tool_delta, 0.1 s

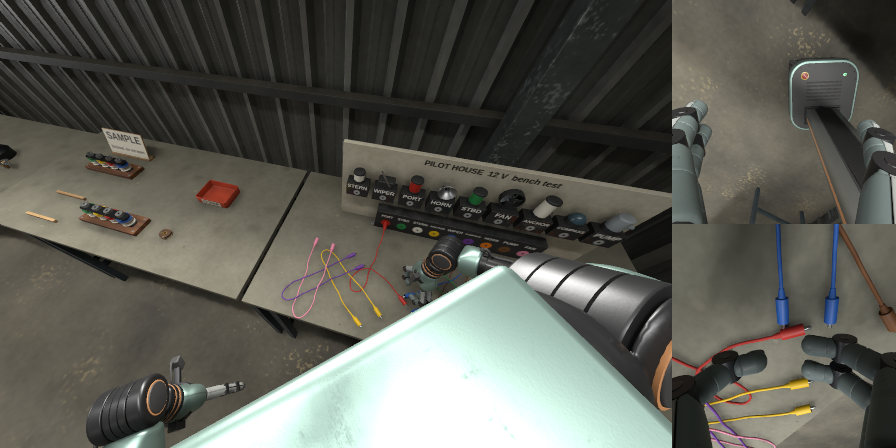R 246 729 267, -14 99 -4, 30 0 -96, 26, tips 0 -22 129, 12 21 131, -12 21 131. L -303 667 -19, 1 100 0, 93 -1 36, 126, tips 0 75 145, 12 -74 147, -12 -74 147. Base. Head -26 53. Camera 799, 0 80 60, 100 0 0

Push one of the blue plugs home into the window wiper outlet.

R501500500500500500499t500499500i500500500m500500500 L500501500 B500500500
